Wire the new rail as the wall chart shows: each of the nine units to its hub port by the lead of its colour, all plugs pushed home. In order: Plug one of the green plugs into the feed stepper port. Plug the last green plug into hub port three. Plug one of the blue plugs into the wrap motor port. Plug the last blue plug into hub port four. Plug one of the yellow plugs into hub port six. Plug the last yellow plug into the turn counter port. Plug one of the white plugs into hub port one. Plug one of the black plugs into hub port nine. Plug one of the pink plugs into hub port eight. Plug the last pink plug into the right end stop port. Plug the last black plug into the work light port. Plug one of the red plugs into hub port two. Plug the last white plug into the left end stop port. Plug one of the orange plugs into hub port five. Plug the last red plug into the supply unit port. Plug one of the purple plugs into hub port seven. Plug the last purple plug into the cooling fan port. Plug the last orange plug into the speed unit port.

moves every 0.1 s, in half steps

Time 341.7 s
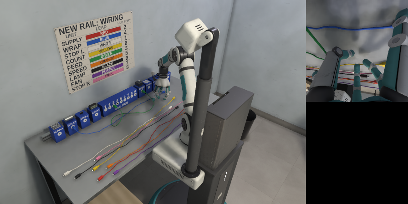C535 R518731599497597475596496473033t500476647i612463630m514520647r486520646l389464631e542619529

R501448512505510495500
R500448527512520491500
R502452541518532487500
R502464551523542484500
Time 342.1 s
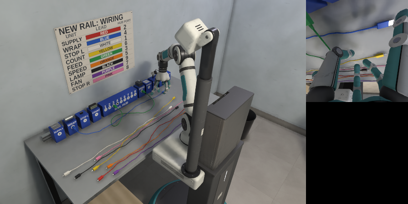C535 R518720605500599483590492458033t500476647i612464630m514520647r486520646l389464631e542616526

R502474557527546485500
R502486557528546487500
R501496553526542489500
R500510543523536492500
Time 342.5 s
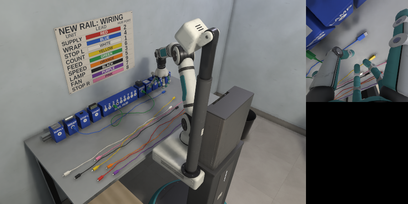C535 R519717617507600499572494431033t500476647i612464630m514520647r486520646l389464631e540617527

R500518535519530495500
R502526524514520497500
R503530512510510498500
R502520501
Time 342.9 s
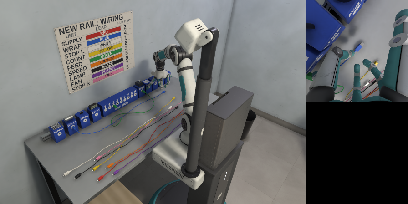C535 R519721625511599510557501418033t500476647i612464630m514520647r486520646l389464631e539619529

hold
R500498500500500502500
R500498500
hold
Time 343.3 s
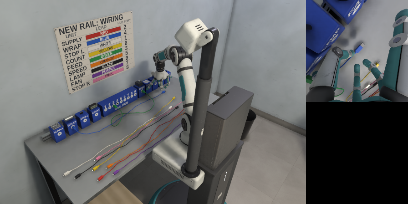C535 R519723625511599511557503418033t500476647i612464630m514520647r486520646l389464631e539620529

R501500498t500502500m499498500r501499500
R506514501500498500500t500501500m499499500
R511530503500494500500t500505498i498500501m498497498r502497499l500500499
R511538503t500502500i500500499m499499500r500499500l498500498
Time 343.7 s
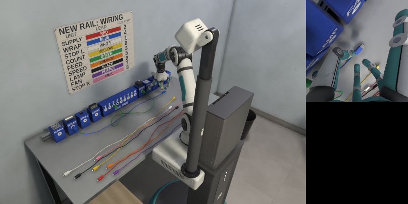C535 R520727626511599511558503419030t500478646i612464630m513519646r487519646l389464631e539621531

R507538502502496500500t500501500i501500499m499499500
R504534499t500503499i500500501m498497499r502498499l498499498
R501526498500500500500t500500501i501500499m500499500r501500500l497499497
R501516498t500501500i500500501m499499500r501499500
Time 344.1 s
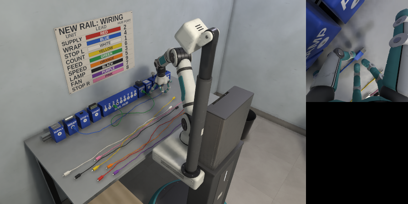C535 R521735626511599511560503420025t500480646i612464630m512516646r488517646l391464632e539623533

R500508500t500504498i496501503m498497499r502497499l499500499
R500504500t500502500i501500499m499499501r501499501l497499497
Rt500503501m498497501r502497501
hold
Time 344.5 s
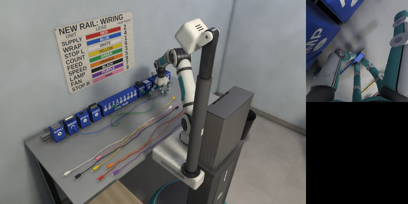C535 R521736626511599511559503420021t500482646i612464630m511515647r489515646l391465633e538624534

R502502500t500504501i501499499m497496500r502497501
Rt500505500m496495500r502496501
Rt500506500r502496501
Rt500502499m499498499r500499500
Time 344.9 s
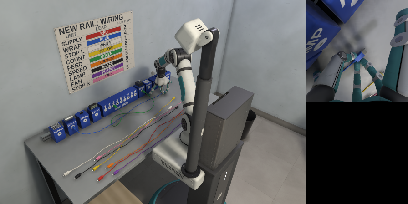C535 R521736626511599511559503420013t500485648i613463629m509512648r492512647l390465632e538624534

Rt500506496i498501502m497496496r502497497l498499498
R502498500t500510493i496502504m495493494r504495495l501500501
R502488500t500511493i494502505m494492494r504493495l504501504
R501472498t500508496i494502505m495493496r503495497l506502505
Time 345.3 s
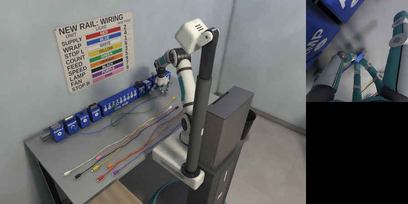C535 R521736626511599511559502420012t500487646i610464631m508512647r492512646l391465633e539623534

R501462498t500506497i494502505m496494497r502496498l506502505
R501458498i494502505l506502504
R500460498i494502504
R500474498i494502504l503501502
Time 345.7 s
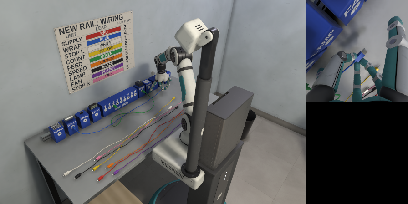C535 R521727626511599511559503420012t500486647i602467638m508512647r492512646l400467639e539621531

Ri494502504l505502503
Ri493502504l506502503
Ri493502504l504501503
Ri494502503l504501502
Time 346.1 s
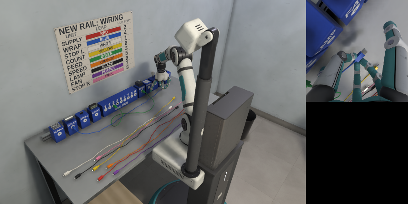C535 R521726626511599511559503420012t500486647i594469642m508512647r492512646l405469642e539620530

R503496495i495502503
R506482482500496500500l499500499
R508468465500490502500l501500500
R503464444501480504500l502501501
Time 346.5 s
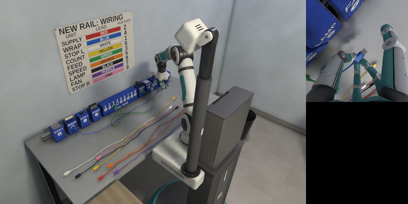C535 R522723622510599512562503422012t500486647i590471645m508512647r492512646l406469643e541617526

R497470429501472504500
R491478422501468506500t500507496m496493496r503496497l503501501
R485484423501466506500t500508496m496492495r504495497
R480488427501464506500t500509495m495492495r504494497
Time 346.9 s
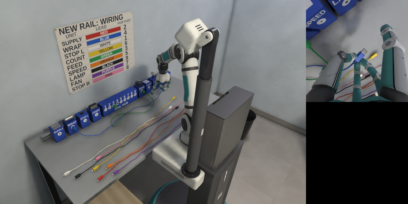C535 R519718606503599515579507439012t500487647i589471645m509512647r492512646l410471645e544607511

R476492428501464506500
R473494430503466505500m494492495
R471494431505466505500r504494496
R467494432505466503500
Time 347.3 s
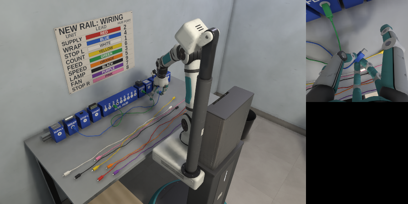C535 R513717591495598518592512463012t500487647i589471645m509512647r493511646l411471645e547602498

R465494432505466503500
R462496435505466505500
R458496436505466505500
R456496437507466504500
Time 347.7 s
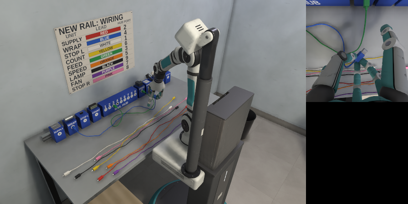C535 R504716576488597521598515489012t500486647i589471645m509511647r493511646l411471645e549600487

R452498438509466504500
R450498440509466504500
R446498441509466504500
R443498442509466502500
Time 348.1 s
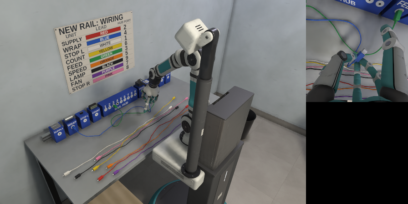C535 R492715563480595524597517516012t500486647i589471645m509511647r493511646l411471645e553599479

R439498445511466502500
R436498448511466503500
R430498451511468503500
R426500456513468503500
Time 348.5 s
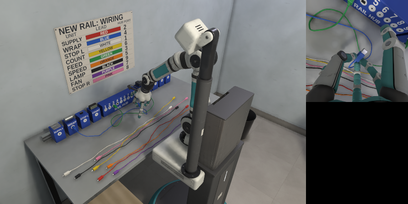C535 R477715551473592526590515541012t500486647i589471645m509511647r493511646l411471645e554599476

R420502466513468503500
R415506490513468501500
R415512515513472501500
R436522542509482502500
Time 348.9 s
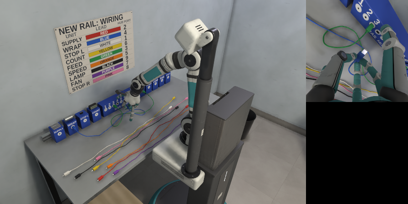C535 R461716547467590528579510561012t500486647i589471645m509511647r493511646l411471645e545600482

R463528560505490503500
R484528560
R496524544
R501514522
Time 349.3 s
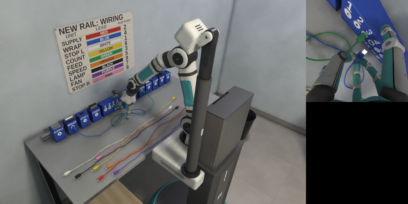C535 R453723560464589529575509566012t500486647i589471645m509511647r493511646l411471645e536603491

R504504507500500500500t500506497i499500500m496494496r501496498l501500500
hold
hold
R502498500r502496498
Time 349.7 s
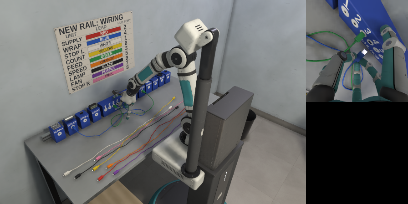C535 R453724561464589529575509566012t500486647i588471646m509511647r492511646l412471645e535603492

hold
R499498502t500505497i502499499m497496497r501497498l498500500
R492500510500500502500t500504498i504499498m497496498r501498499l496499499
R489502515i507498496m498497498r501499499l493498497
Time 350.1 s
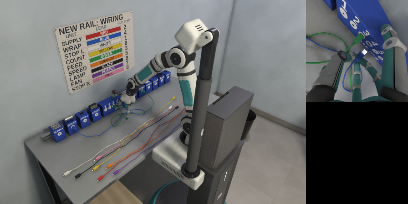C535 R452724561464589529574509566012t500486647i590471645m509512646r492511646l409471644e534603493

R491504513500502502500t500504498i508497496l493498496
R496508507i508497496l493498496
R497510505i506498497r500498499l494498497
R499508502t500503498i504499498l496498497
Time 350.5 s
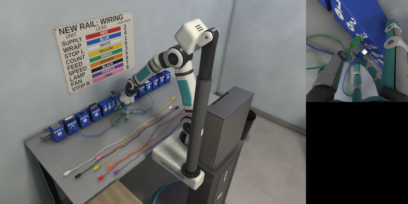C535 R450726564463588529575509565013t500486647i600467640m509512647r492512646l400468640e532605495

Ri503499498m498497499r500499500l497499498
R504500499t500503499i503499498l497499498
Ri504499497l497499498
R502498501
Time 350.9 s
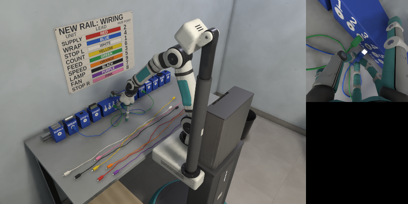C535 R450727564463588529575509566014t500485647i604466637m509512647r491512646l397466637e531605495

Ri503499497l498499498
R500498502499500502500l499500499
R496500507i501500499l499500499
R493500512499500502500
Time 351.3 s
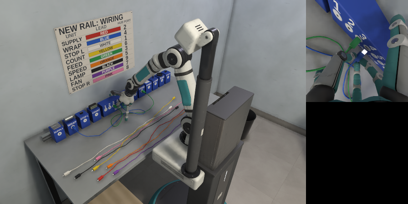C535 R448727565462588529575511565014t500485647i606466635m509512647r491512646l396466636e531605496

R492500510
R493494506500502498500
R496490501499506494500
R498488500498510492500
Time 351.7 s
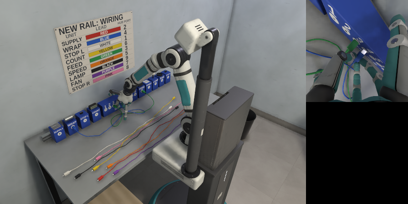C535 R447726566466590529577509563014t500485647i606466635m508512647r491512646l396466636e529606497

R496488501498510490500
R496488501500510490500m499497498l499500499
R496488501500510490500r502499499
R496488501498508492500
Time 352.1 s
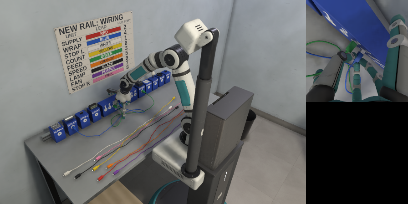C535 R447725566474592530582504558014t500485647i606466635m508512647r491512647l395466636e527606497

Rt500504498
hold
hold
R502498501500498502500t500510494i499500500m495492495r505493496
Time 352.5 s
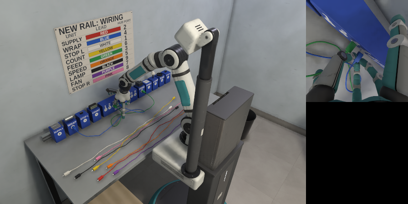C535 R446724566476593529583503556014t500486647i606466635m508512647r491513646l395466635e527607497

R502498501500494502500t500520487i497501502m490485489r511486490l502500502
R501498504500492502500t500529478i494502504m485478481r516479482l504501503
R498496507t500529478i494502504m484477481r516478482l506502504
R494496508i493502504m485477481l506502504
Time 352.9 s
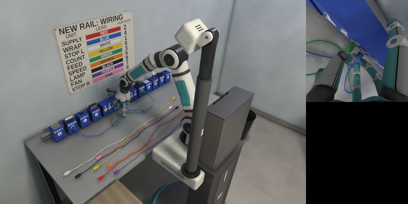C535 R446724566475593528580504559011t500488646i601467638m507512646r491511646l398467638e527607497

R492496508502500500500i494502504l507502504
R492496510i495502503l507502504
R490496511i495501503l507502504
R489496513i494502503l506502503
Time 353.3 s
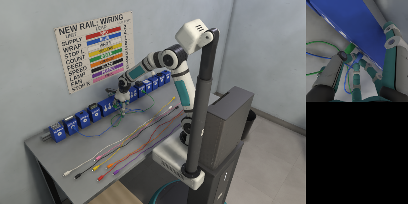C535 R445724567476593528580503560011t500488646i595470642m506512646r490511646l406469642e526607498

R487496515
R487496515
R489496515i497501502l502501501
R487498515
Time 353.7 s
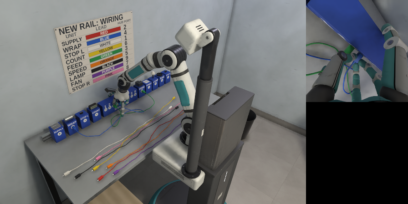C535 R444724568476593528580502560011t500488646i591471644m504512645r489510646l410471644e525608499

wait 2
Rt500526481i501499500m489479484r517482484l499499500
R491498515t500514490i505498498m496488492r511490492l491497495
Rt500499499i516494490m504499499r503501499l483494490
R491496515t500494501i516495489m507504501r500505501l483495489
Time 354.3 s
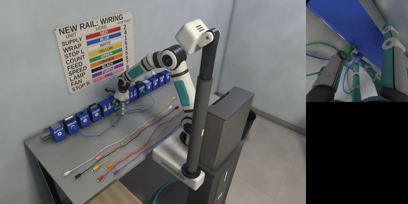C535 R444724568476593528580503560013t500486646i597469642m504512645r488511646l402468640e525608499

R493492512t500494501i513496490m508504502r501505501l488496491
R499488504t500495501l492497493
R505478497t500496500i505498496m510506503r500502500
R513466493500500502500t500499500m510505503r500501500
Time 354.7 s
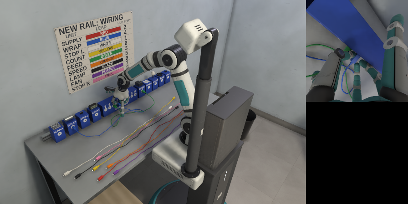C535 R443722569475592529581503559022t500480647i607465634m507516646r488516647l388464630e526607498

R525462494498506500500t500497500m512506502r498503500
R543462500494512501500t500498500i504499496m506504501
R563470511492520502500m500501500
R582480523490530500500m497499499
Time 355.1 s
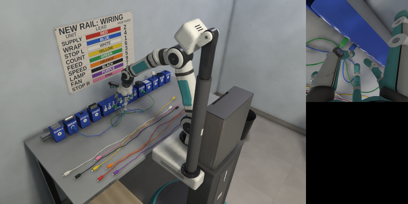C535 R452714569477593528586506552032t500477647i612464630m517520647r487519647l387463629e533604494

R597488534486538501500
R606492540486544501500
R612496545485546499500m499499500
R612502547487548499500
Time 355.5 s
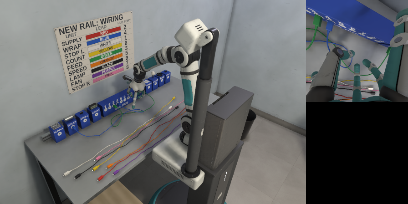C535 R475713578484596524597511521031t500477647i613463629m514519647r487519647l387463629e540602494

R612506547489548498500
R612508547489548498500
R613510549491550498500
R613514551491550496500
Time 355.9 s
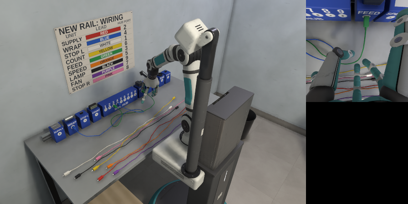C535 R496714587491597521599511488030t500477647i613463629m514519647r487519647l387463629e544602497

R611518549493548496500
R607520550495548495500
R598522546497546495500
R588524540497540497500
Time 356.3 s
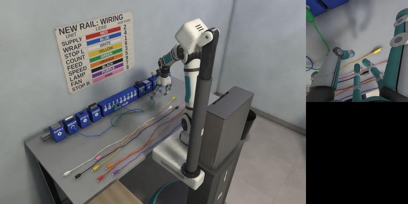C535 R523719599501599516586507449030t500477647i613463629m514519647r487519647l387463629e546605505

R574524531499532496500
R558526525499526496500
R537528518499518496500
R521526511501510498500
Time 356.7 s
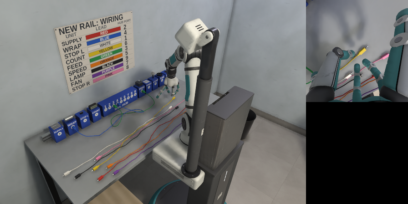C535 R536725605506599513574504432030t500477647i613463629m514519647r487519647l387463629e548608513

R509514504
hold
R501498498
hold
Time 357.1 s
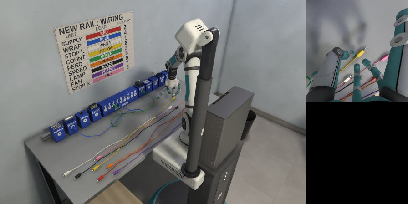C535 R537727605507599514572505431030t500477647i613463629m514519647r487519647l387463629e548608514

R501502498t500502500m499499500r501498500
R509516496500502498500m499499499r501498499
R517530494497504497500t500505498i498501502m497496498r503496498l501501501
R515534494t500502500i500500501m498498500r501498500l500500499
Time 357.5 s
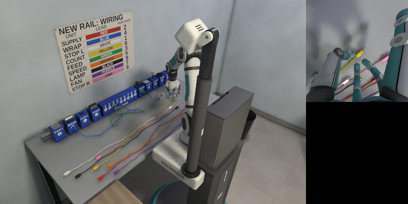C535 R538730605508599513572503430027t500479647i613463629m513518646r487518646l387463629e548609516

R507528496500502500500t500502499i499500501m499499499r501498499l500501500
R501520498t500499501i500500499m500501501r500501501l499500499
R501510498t500501500m499500500r501500500
R501504498t500503499i500500499m498497499r502498499l502500502
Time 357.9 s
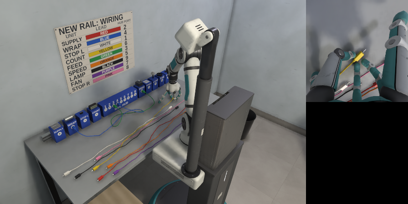C535 R540736605509599512571503429023t500481646i610465632m512517646r489516646l387464629e548611518

Rt500502501i503499497m499499501r501499501l500499500
R500502500t500504501m498497501r501498501
R500502500m498497501r501498501l499500499
Rt500505500m497496500r501497501
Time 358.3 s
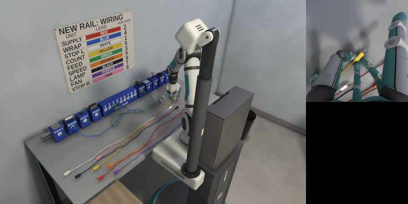C535 R540736604509599512571503429018t500484647i609465633m510514647r491514646l388463629e548611518

Rt500506500m497495500r501497501
Rt500506500m497495500r501497501
Rt500502499m499498499r499500500
R502498500t500505496i502499498m497496496r501497498l502500502
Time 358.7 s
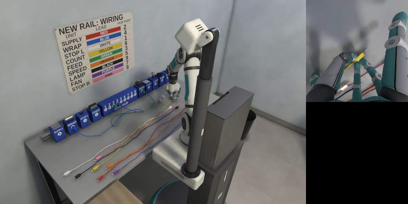C535 R540736604509599513571503429011t500488648i609465632m508511648r492511647l387464629e548611518

R502490500t500509494i499500501m495493494r503495496l506502505
R500474500t500511493i496501503m495492494r505494495
R500462500t500507496i494502505m497494497r503496498l506502505
R501458498i494502505l506502505
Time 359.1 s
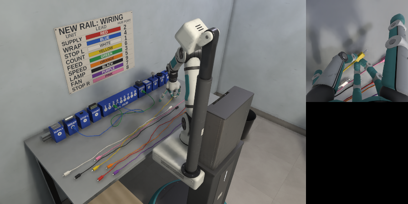C535 R540733605509599513571503429009t500489646i607465635m507511646r493511645l393465634e548609516

R501460498i494502505l506502505
R501474498i496501503l506502504
Rl506502504
Rl507502504
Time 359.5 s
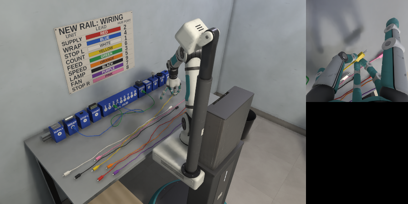C535 R540726604509599513571503430010t500489646i601467640m508512647r493511646l400468640e549608513

Rl507502504
R500496498
R490480494500494500500l505502503
R481464488500488502500
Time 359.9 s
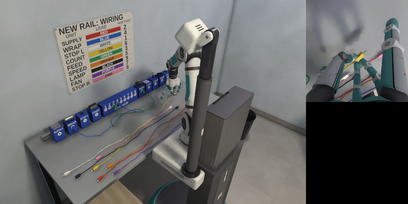C535 R539725604509599513572503431010t500489646i600467640m508512647r493511646l407470643e549607512

R461462477501478506500
R444470464500466508500
R426478456500456508500
R414484451502450510500t500508496m495493496r503495497l501500500
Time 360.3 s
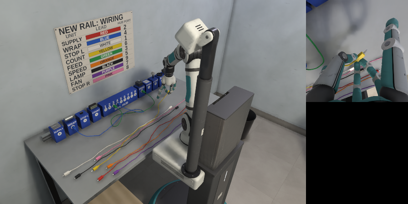C535 R526718597500599514587507450010t500489646i600467640m508512647r493511646l409471645e548604504

R407488447507446511500t500509495m495492495r504494496
R402492446507442513500t500510495l501500500
R400498446509442512500r504494496
R400502446511444512500m495492495
